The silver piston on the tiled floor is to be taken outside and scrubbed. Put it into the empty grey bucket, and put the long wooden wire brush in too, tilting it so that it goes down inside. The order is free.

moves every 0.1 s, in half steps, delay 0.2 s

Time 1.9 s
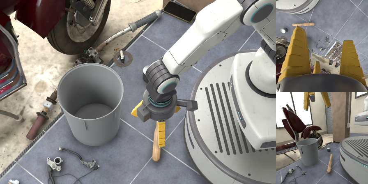C559 R526788400500600500514500401101e572685424

hold
R500506500
R500520500e499518498
R501536502e500536500
R500544503e500544500
R498540501e500542500
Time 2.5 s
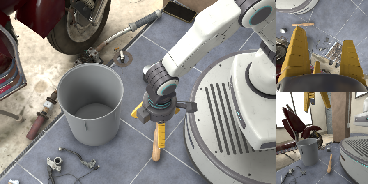C559 R526793400500600500514500401101e571689424

R498532501e504538502
R500516500e504522502
hold
hold
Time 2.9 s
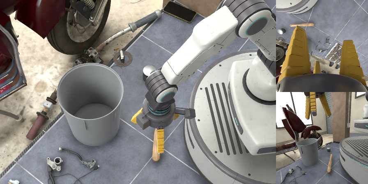C559 R526800401500600500514500401101e571696424

hold
hold
R499506508500504500486
R500512518500510500500
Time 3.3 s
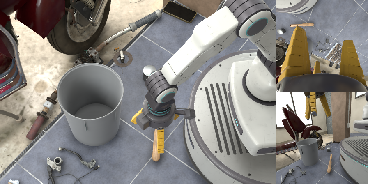C559 R526800400500600500514500401101e572697424

R499522533498520501500
R500530545498528501500
R499536554498532501500
R498538558498534504500
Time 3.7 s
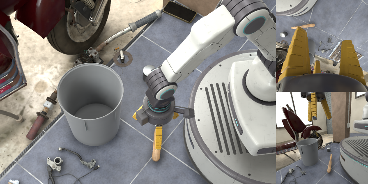C559 R526803405499600500503500400094e571697426

R499540559498536504500
R500540558498536501500
R499538557498536501500
R499538557498536501500
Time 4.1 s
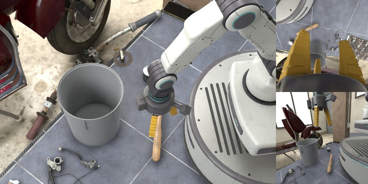C559 R526812418497600499477499403087e567698430

R500538558498536501500
R499538557498536504500
R499538557498536504500
R499536557498536501500
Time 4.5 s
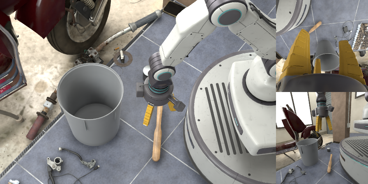C559 R526820430496600499451498413087e561701436

R499536557498536501500
R498536555498536504500
R499538554498536504500
R501538555498536501500
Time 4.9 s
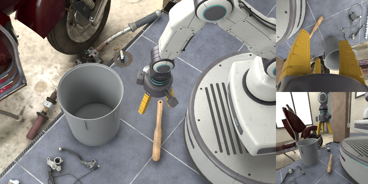C559 R526828442494600500429496430087e555706443

R499536557498536501500
R498536555498536504500
R499538554498536504500
R501538555498536504500
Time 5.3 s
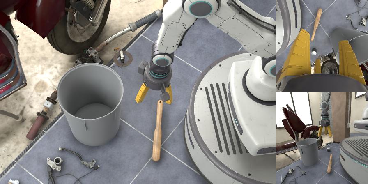C559 R525837454492600501413494452087e550712451

R501538555498536504500
R501538555498536504500
R498538555500536503500
R498538555497536503500
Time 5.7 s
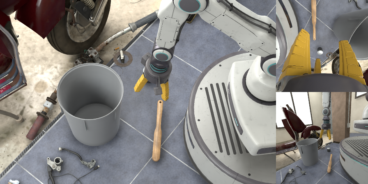C559 R525845466490599502403491478087e545719460

R501538555498536504500
R501538555498536504500
R501540555498536504500
R501540555498536504500
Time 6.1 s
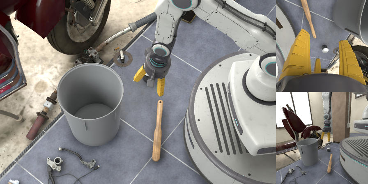C559 R525854477489599504401489505087e543727470

R501540555498536504500
R501540555498536504500
R501540555498536504500
R501540555498536504500
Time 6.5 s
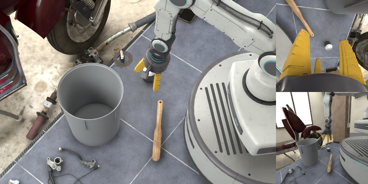C559 R525864491488599506408486536087e543738482

R501542555500536506500
R499542554500536506500
R499542554500536506500
R501542552500536506500
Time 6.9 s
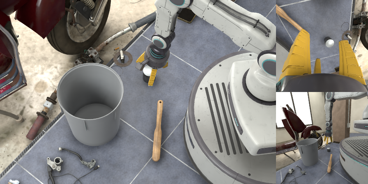C559 R525872501486599508420484557087e544745488

R501542552500536506500
R500542551500536506500
R500542548498536507500
R500542545498536507500
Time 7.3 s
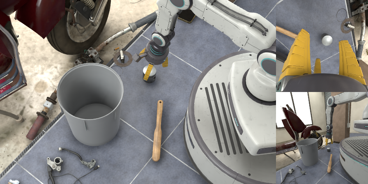C559 R525881512485598511439482577087e546755496

R500540540498532507500
R502536533500528506500
R501526523500522506500
R500514516500514503500
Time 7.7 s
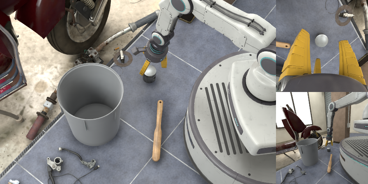C559 R525890521484598513461481590087e549766500

R501506507
hold
hold
hold
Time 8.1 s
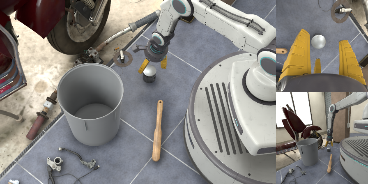C559 R525894524484598514470481594087e550771502

R499512498
R499526498
R499544496
R499554496
R499548496
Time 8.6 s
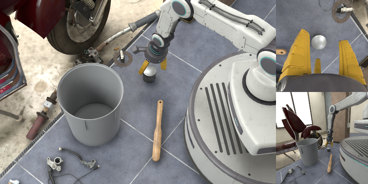C559 R525897524484598514470481593087e550776502

R497532497
R499516498501498502500
hold
R500500500500500500500
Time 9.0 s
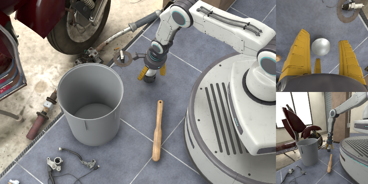C559 R524906523484598514470481593087e551784500

R500500500500500500460
R500500500500500500460
R502500499500500500460
hold
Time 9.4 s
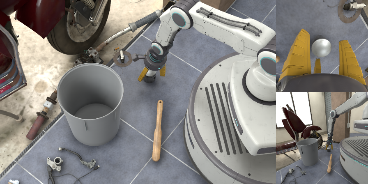C559 R524907523483598514469481593087e551784500

R500500500500500500460
R498498501500500500464
hold
R500500500
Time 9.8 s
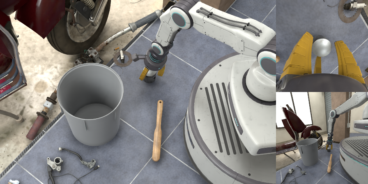C559 R524907523483598514469481593066e551784500

hold
hold
hold
hold
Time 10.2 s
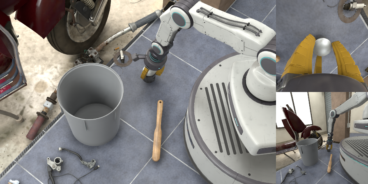C559 R524907523483598514469481593055e551784500

hold
R496490495
R492474491500498500500
R485444486500494500500
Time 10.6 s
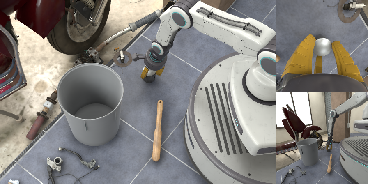C559 R525906523483598514469481593054e551784500

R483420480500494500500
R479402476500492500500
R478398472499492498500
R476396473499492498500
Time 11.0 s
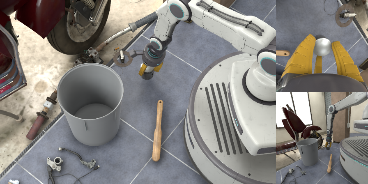C559 R521893520482597514466480592054e548773499

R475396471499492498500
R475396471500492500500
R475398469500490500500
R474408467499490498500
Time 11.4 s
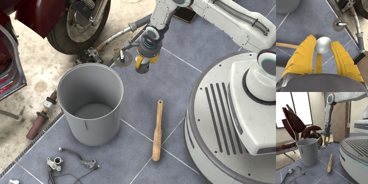C559 R516870514482597513460481590045e546751494

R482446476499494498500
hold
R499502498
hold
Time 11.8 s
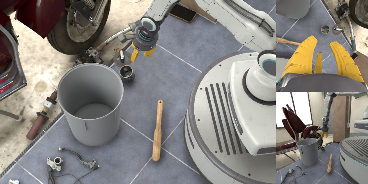C559 R512855508481598511455481587043e547735487

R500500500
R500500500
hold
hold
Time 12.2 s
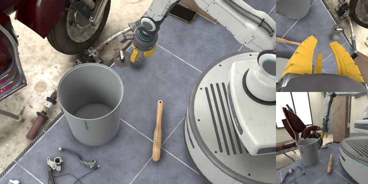C559 R512855508481598511455481587043e547735487

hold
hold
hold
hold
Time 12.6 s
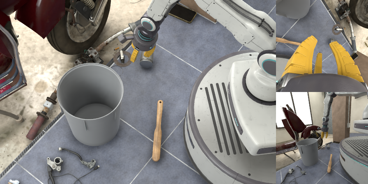C559 R512855508481598511455481587043e547735487

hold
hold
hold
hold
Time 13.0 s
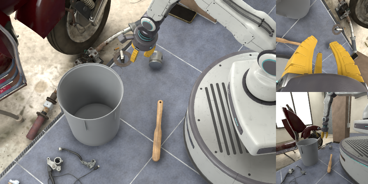C559 R512855508481598511455481587043e547735487

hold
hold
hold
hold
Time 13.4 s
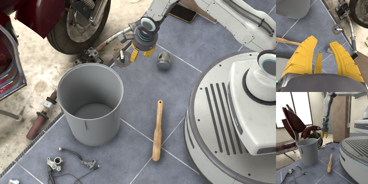C559 R512855508481598511455481587043e547735487

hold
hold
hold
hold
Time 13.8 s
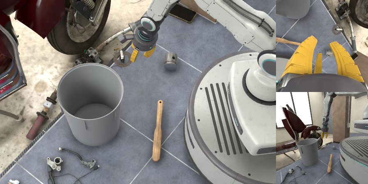C559 R512855508481598511455481587043e547735487

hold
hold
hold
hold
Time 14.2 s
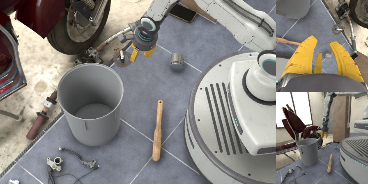C559 R512855508481598511455481587043e547735487

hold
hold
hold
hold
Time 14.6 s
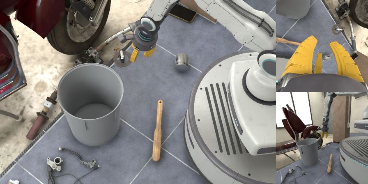C559 R512855508481598511455481587043e547735487

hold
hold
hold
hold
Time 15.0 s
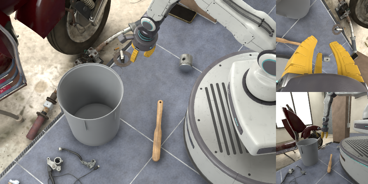C559 R512855508481598511455481587043e547735487

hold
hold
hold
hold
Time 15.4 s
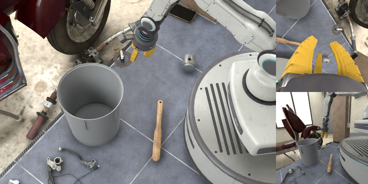C559 R512855508481598511455481587043e547735487

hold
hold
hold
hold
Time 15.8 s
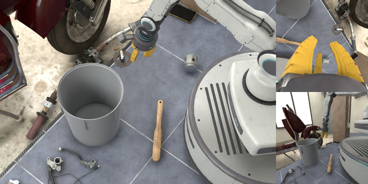C559 R512855508481598511455481587043e547735487

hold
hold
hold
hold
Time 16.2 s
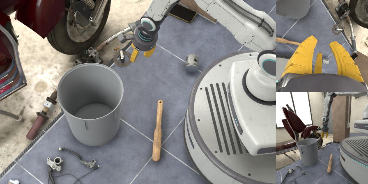C559 R512855508481598511455481587043e547735487

R503502503502496499540
R507504505502490499540
R512510508503482497540
R515514511505474496540
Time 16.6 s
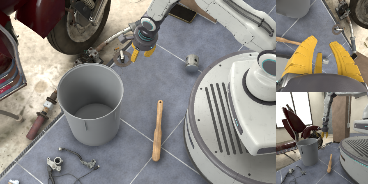C559 R512855509482598511453481586043e547735487

R519516515507468496540
R520518517507466496535
R523520517508464493500
R523520517508464493500
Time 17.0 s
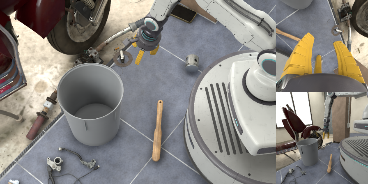C559 R516858511482598512436479574068e548737490

R523518517508466493500
R522518516506466495500
R523518517508464493500
R524520519508464493500
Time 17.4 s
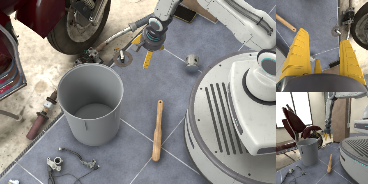C559 R521863515483598512418479553091e549740494

R524520516506464495500
R524520516506466495500
R524518516506466495500
R524518519506464495500
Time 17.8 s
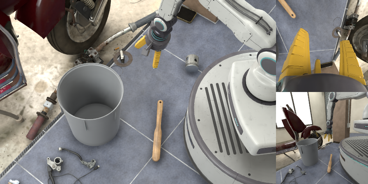C559 R526867518484598513406481527091e551743498

R526520517508464493500
R524520516506464495500
R527520516506464495500
R527520516505464493500
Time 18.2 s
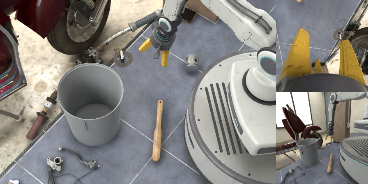C559 R531871522485598514401485500091e553747502

R527520516505466493500
R527520516506466495500
R530522516506464495500
R530522516505464493500
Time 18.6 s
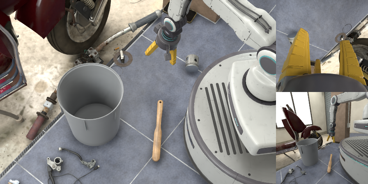C559 R537876525486598514404490473091e555751506

R529520517505464493500
R529520515505464493500
R530522516505466493500
R532524515505466493500
